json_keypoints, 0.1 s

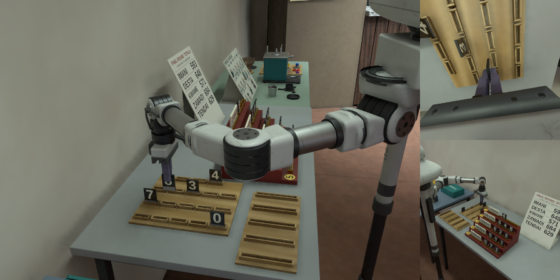R 787 -152 107, 0 0 -100, 19 98 0, 5. Base. Camera 627 780 664, 3 -90 -43, -100 -1 -4
{"arm": {"points": [786.7, -151.7, 227.5, 784.5, -163.8, 107.5, 789.4, -139.3, 107.5]}, "base": [0.0, 0.0, 0.000]}

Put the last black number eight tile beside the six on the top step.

{"arm": {"points": [770.6, -187.4, 268.5, 770.0, -197.1, 148.5, 771.7, -177.2, 148.5]}, "base": [-0.2, 0.1, 0.000]}
